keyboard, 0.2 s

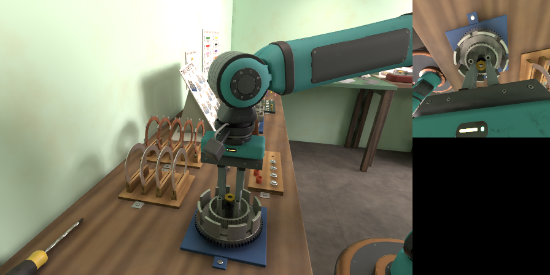R 51 291 400, 0 100 0, -97 0 24, 20. Camera 371, 0 39 92, 100 -1 0

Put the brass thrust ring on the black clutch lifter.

> f5 x20
